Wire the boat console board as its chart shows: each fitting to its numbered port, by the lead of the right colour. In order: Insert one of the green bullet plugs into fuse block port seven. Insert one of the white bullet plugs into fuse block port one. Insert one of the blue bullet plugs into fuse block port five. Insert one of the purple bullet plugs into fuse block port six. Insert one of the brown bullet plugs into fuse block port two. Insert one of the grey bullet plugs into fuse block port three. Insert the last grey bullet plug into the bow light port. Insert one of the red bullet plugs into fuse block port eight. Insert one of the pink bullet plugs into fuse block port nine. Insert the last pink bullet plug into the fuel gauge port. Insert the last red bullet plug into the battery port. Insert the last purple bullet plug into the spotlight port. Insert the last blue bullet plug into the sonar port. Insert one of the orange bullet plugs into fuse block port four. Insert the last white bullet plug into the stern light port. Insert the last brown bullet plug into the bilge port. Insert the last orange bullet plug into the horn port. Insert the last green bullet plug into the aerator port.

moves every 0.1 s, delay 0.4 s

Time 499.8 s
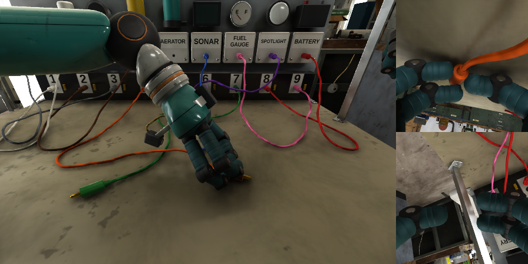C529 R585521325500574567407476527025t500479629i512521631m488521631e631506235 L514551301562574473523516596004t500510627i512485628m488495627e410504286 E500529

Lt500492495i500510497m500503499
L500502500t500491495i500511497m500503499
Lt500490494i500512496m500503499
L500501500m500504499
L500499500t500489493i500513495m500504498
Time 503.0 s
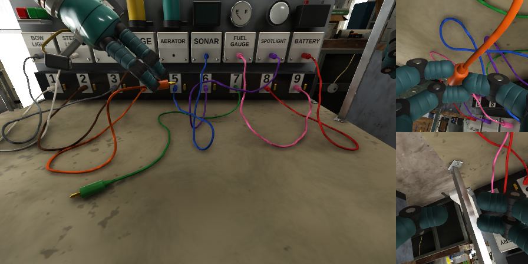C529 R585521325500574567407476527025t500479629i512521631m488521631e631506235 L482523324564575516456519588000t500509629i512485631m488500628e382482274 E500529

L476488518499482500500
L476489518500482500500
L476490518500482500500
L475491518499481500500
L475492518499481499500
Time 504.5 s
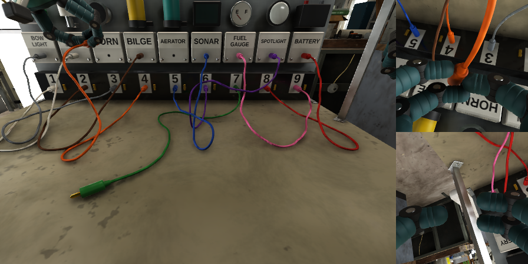C529 R585521325500574567407476527025t500479629i512521631m488521631e631506235 L441510355522575563403522507000t500509629i512485631m488500628e375471267 E500529

L500509531500497500500t500488492i500515492m500505496
L500506521t500486491i500516491m500507496
L500503511t500487491m500506496
Lt500491494i500513493m500503498
Lt500493496i500512494m500501499
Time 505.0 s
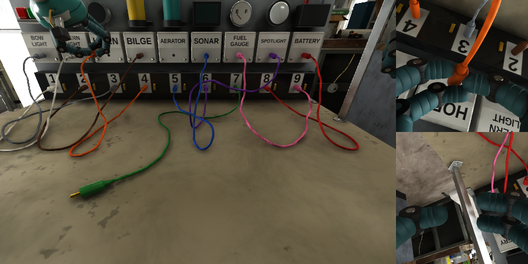C529 R585520325500574567407476527025t500479629i512521631m488521631e631506235 L435517372506575566405524482000t500509629i512486631m488500628e384477276 E500529

hold
hold
L500500501496499500500
L500500501491499500500
L501501502488499500500t500492495m500503498
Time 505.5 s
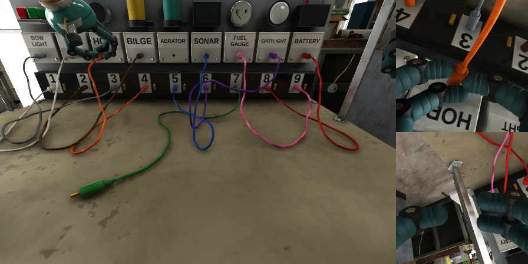C529 R585520325500574567407476527025t500479629i512521631m488521631e631506235 L435518378506575566405524481000t500509630i512486631m488501628e388479280 E500529

L501501502489498501500t500490493i500513492m500504497
L501500502493499501500t500491494i500513493
L500500503t500493495i500511494m500502498
L499500505
L500500505
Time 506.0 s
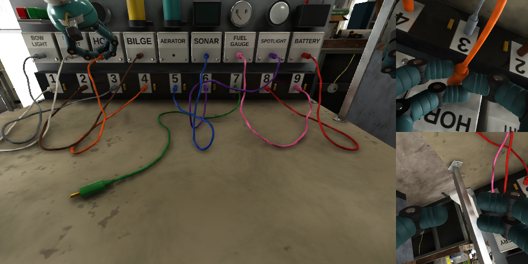C529 R585520325500574567407476527025t500479629i512521631m488521631e631506235 L435519378505582558405522477000t500509630i512486631m488501629e391477283 E500529

L500499505
L500499505
L500499505
L500499505t500491494i500513493m500503498
Lt500489493i500514492m500504497
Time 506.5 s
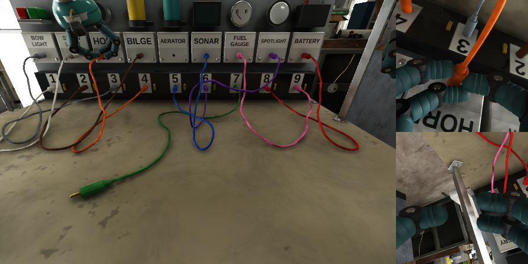C529 R585520325500574567407476527025t500479629i512521631m488521631e631506235 L435519380504585552405519475000t500509630i512486631m488501628e395477286 E500529

Lt500487492i500515492m500506496
Lt500486490i500517490m500507495
L501499502t500484489i500518489m500508494
Lt500484488m500509493
L500499504i500519488
